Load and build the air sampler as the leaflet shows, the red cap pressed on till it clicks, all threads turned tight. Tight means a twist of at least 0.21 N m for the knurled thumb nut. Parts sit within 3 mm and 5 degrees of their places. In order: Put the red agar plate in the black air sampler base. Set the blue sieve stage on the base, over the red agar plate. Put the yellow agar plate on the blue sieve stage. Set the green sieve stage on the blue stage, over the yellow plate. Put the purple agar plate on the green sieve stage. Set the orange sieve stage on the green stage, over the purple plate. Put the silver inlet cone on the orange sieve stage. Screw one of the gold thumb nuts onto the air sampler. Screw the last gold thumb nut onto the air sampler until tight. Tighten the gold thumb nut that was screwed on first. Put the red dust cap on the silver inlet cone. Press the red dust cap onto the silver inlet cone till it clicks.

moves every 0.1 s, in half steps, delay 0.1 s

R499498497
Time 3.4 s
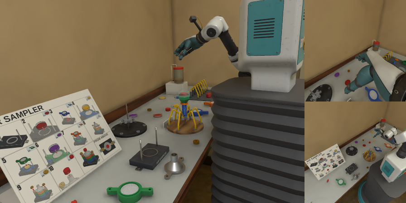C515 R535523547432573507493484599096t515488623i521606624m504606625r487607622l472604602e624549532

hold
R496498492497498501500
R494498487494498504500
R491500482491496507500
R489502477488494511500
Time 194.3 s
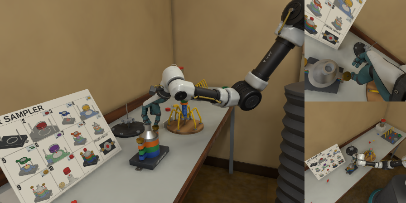C515 R497584468500600500424500565022t512533622i524570625m506570625r490540566l478539559e591560466

R493498458t501489502
R474498466t505491502
R463498485t508496501
R461498508t509501500
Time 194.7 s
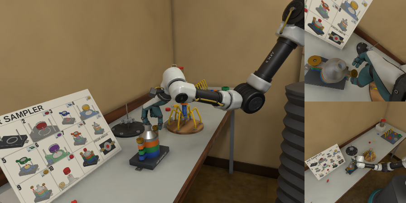C515 R495584462500600500424500565038t509517625i524570625m506570625r490540566l478539559e590561459

R472496526t507505500
R489496538t504509499
R512496538t500511499
R531496532t496510499
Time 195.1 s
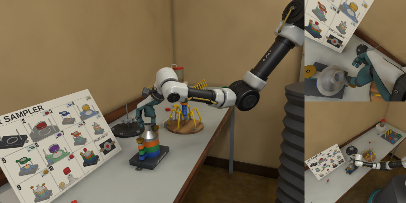C515 R490585466500600499424500565036t524518625i524570625m506570625r490540566l478539559e586558460

R543498515t491506500
R547500493t491498501
R538502469t490493501
R523502451t492487502
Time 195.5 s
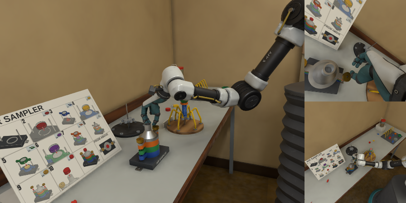C515 R496584469499600500424499565017t517537622i524570625m506570625r490540566l478539559e591560466

R513500450t496483503
R507500462t503482504
R504498482t506490502
Rt505500500
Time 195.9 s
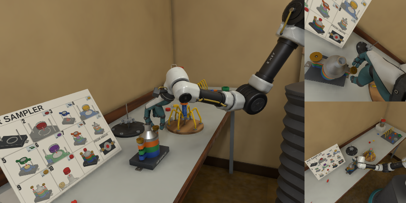C515 R499584461500600500424500565034t511521625i524570625m506570625r490540566l478539559e593562459

Rt503504499
hold
Rt501503500
R503496499500492500500
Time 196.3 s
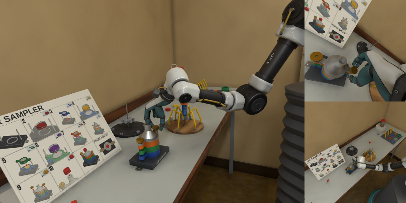C515 R499585461500600500424500565032t514523624i524570625m506570625r490540566l478539559e593562459

R503498499500454500500
R502498501500412500500
R503496503500388500500
R504494501499382502500
